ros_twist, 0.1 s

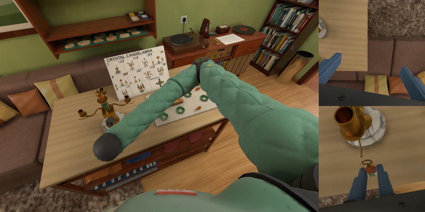R 437 113 135, 55 12 -82, 23 -97 1, 19. L 538 599 556, 0 0 -100, 0 100 0, 110. Base. Head -9 50. Camera 136 -63 707, 63 -8 -77, -16 -99 -3

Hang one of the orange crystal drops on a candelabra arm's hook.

right_twist: {linear: {x: -0.010, y: 0.020, z: -0.002}, angular: {x: 0.00, y: 0.00, z: 0.00}}
right_gripper: {position: 0.000}
left_twist: {linear: {x: 0.000, y: 0.000, z: 0.000}, angular: {x: 0.00, y: 0.00, z: 0.00}}
left_gripper: {position: 0.110}
cmd_vel: {linear: {x: 0.000, y: 0.000}, angular: {z: 0.00}}
head: {pan: 0.00, tilt: 0.00}
